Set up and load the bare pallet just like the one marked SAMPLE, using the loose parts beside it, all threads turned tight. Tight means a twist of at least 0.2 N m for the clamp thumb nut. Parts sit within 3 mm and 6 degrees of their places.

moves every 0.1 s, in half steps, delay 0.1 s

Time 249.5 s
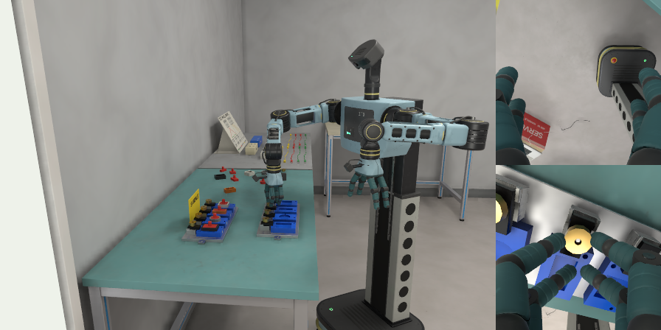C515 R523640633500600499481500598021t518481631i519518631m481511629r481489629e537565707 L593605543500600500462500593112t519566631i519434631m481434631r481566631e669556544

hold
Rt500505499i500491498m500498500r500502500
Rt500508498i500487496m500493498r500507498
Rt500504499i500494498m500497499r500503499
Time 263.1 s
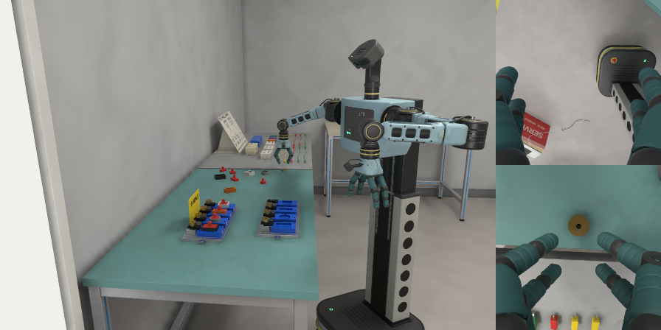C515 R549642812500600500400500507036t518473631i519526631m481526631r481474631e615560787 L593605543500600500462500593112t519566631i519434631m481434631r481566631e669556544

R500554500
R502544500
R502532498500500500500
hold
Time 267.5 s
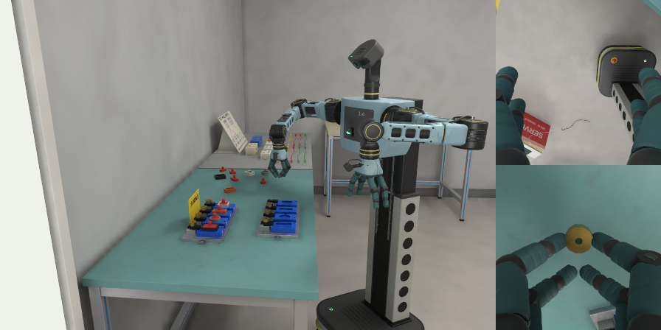C515 R534633711501600500592499461020t518483631i519519631m481508628r481492628e570559779 L593605543500600500462500593112t519566631i519434631m481434631r481566631e669556544

R478498343498376502500t500507498i501489496e377504384
R478498343498374502500e390504370
R480498344498374502500
R480498344498376502500
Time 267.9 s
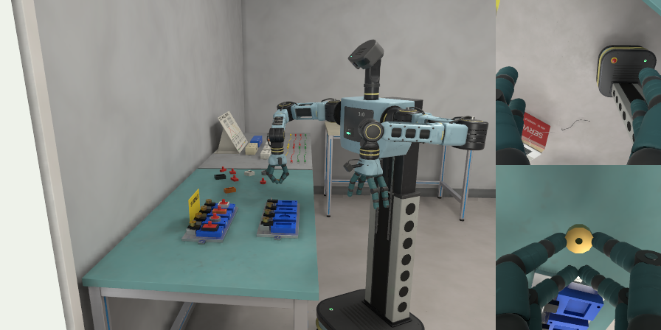C515 R530633682501600501593499537020t518483631i519519631m481507627r481492627e545560755 L593605543500600500462500593112t519566631i519434631m481434631r481566631e669556544

R481498348498378502500t500506498i501489497m500501501r500500501
R482498356496384501500i501489497
R484500377496402501500i501489496
R487504404498424502500i501489496r500499500e481504403
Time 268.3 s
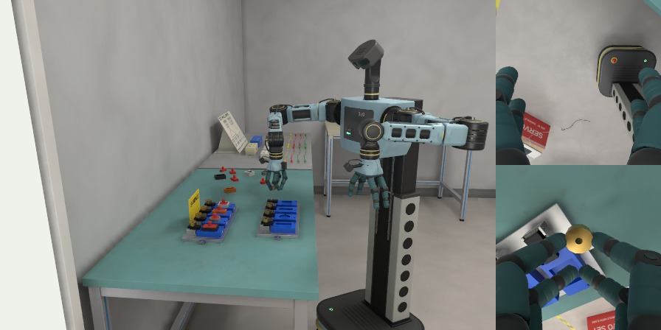C515 R528633659501600501552499585020t518482631i519519631m481508628r481492628e537562733 L593605543500600500462500593112t519566631i519434631m481434631r481566631e669556544

R491510439498452502500i501490497m500501500r500498500e491504439
R496512469498472502500t500505499i501492498r500498501e496500467
R496510489i501492498m500502501r500498501
Rt500506498i501491497m500501500r500499500
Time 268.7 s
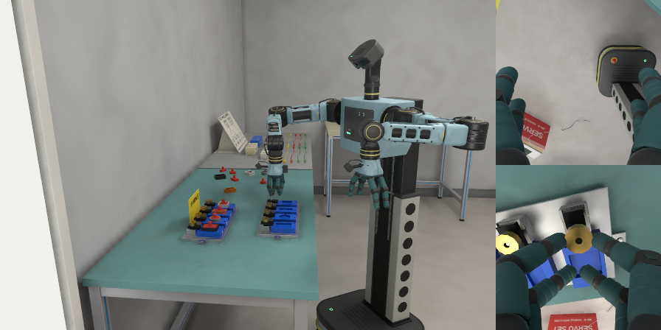C515 R527635651501600500532499595021t518482631i519519631m481509628r481490629e535562725 L593606543500600500462500593112t519566631i519434631m481434631r481566631e669556544

Ri501491497
R500500502t500505498i501492497m500501500r500499500
Ri501491497
Rt500506499i501489497m500499500r500501500
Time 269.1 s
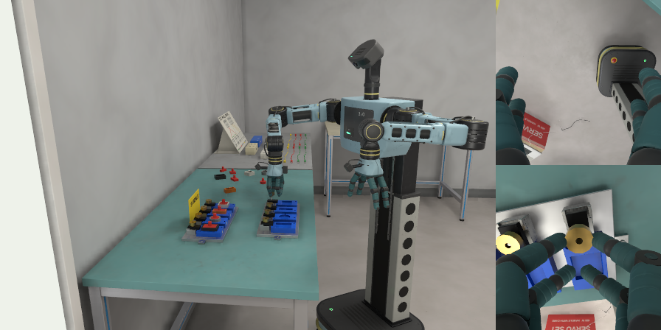C515 R526636651500600500531500595021t518482631i519519631m481510628r481489628e535562725 L593605543500600500462500593112t519566631i519434631m481434631r481566631e669556544

Rt500508498i501487496m500496499r500504499
Rt500509497i501486495m500495498r500505498
R501498504t500508497i501488496m500497499r500503499
R501498506t500506498i501490497m500502501r500498501
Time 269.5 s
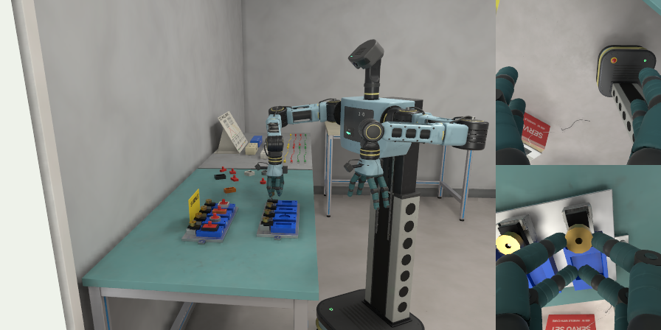C515 R526636651500600500531500595020t518483631i519519631m481507627r481492627e535562725 L593605543500600500462500593112t519566631i519434631m481434631r481566631e669556544

Rt500504499i502492498m500504502r500496502
Rt500503499i502493498m500505502r500495502
Ri502494498m500505501r500496501
Rt500503499i502495498m500504501r500496501
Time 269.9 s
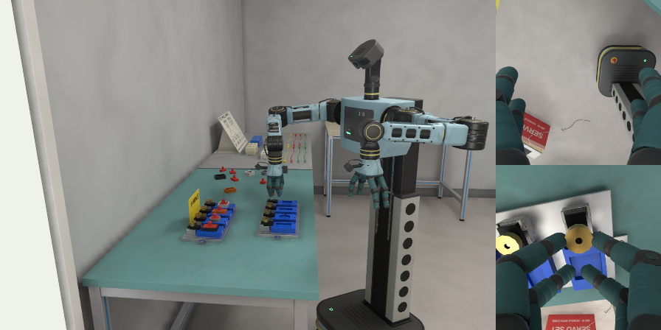C515 R526635651500600500531500595021t518482631i519519631m481511629r481488629e535562725 L593605543500600500462500593112t519566631i519434631m481434631r481566631e669556544

R502500502i502494498m500502500r500498500
Rt500505498i502491497m500498499r500502499
R502502502t500508498i502488496m500494498r500506498
R502506502t500509497i502486495m500492497r500508497
R504510503i502485495m500493497
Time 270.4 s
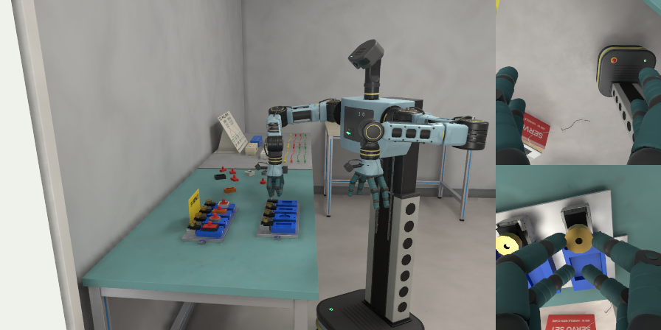C515 R526636651500600500532500595020t518483631i519519631m481509628r481491628e535562725 L593605543500600500462500593112t519566631i519434631m481434631r481566631e669556544

R504512501t500508497i502486495m500497499r500503499
R502510500t500506498i502489496m500501500r500499500
R502510502t500505498i502490497m500503501r500497501
R502510502i502491497m500503501
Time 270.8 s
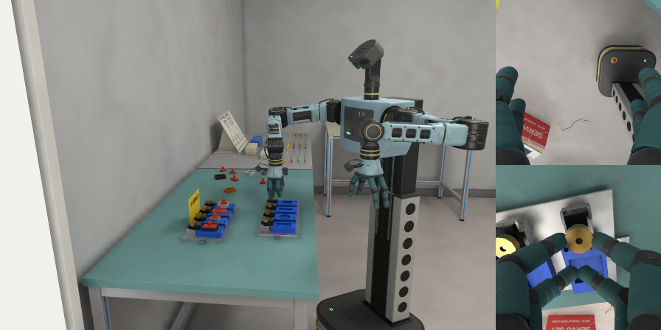C515 R526638651500600500532500595020t518483631i519519631m481507627r481492627e535563725 L593605543500600500462500593112t519566631i519434631m481434631r481566631e669556544

R502512502i502491497m500503501r500497501
R502510502t500506498i502489496m500499500r500501500
Rt500508498i502487496m500497499r500503499
Rt500509497i502485495m500495498r500505498
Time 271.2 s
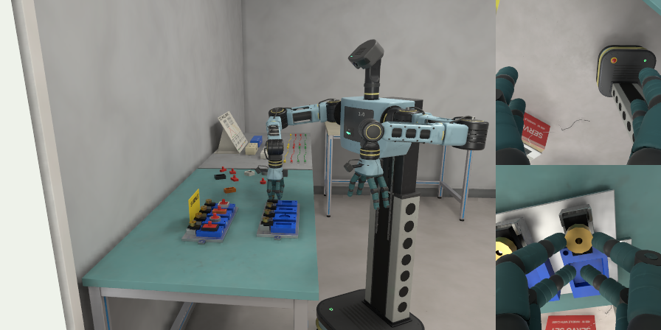C515 R526640651500600500532500595020t518482631i519519631m481509628r481490628e536564724 L593605543500600500462500593112t519566631i519434631m481434631r481566631e669556544

Ri502486495
Rt500508498i502487496m500499500r500501500
Rt500507498i502488496
Ri502489496m500501500r500499500
R498500498500526500500t500506498i502490497m500502501r500498501
R496502491500574500500t500505498i502491497m500503501r500497501
